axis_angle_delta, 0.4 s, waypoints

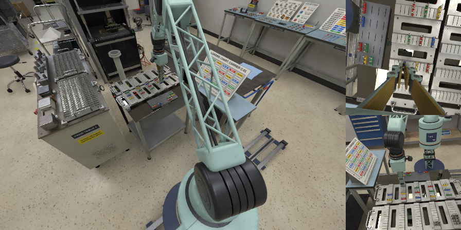R 924 -305 96, -3 0 -100, 100 6 -3, 6. Camera 44 167 795, 53 -36 -77, -56 -83 0

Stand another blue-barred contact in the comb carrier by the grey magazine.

position: 0.5 -0.1 -1.0; rotation: -0.12 -0.99 -0.01 1.3; gripper: 0.0
